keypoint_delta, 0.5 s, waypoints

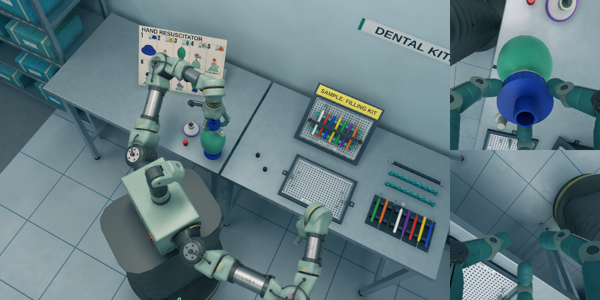R 355 1503 424, 0 100 0, -96 0 29, 35, tips 0 -26 146, 22 13 146, -22 13 147. L 3 1410 865, 0 100 0, -34 0 94, 52, tips 0 34 146, 29 -17 145, -29 -17 146. Base. Camera 1673, 3 89 46, 100 -4 0

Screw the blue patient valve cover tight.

R501500500503500499495500502t500500500i500500500m500500500 L500504501574501462428500536t500463482i459525472m542525471 B500500500
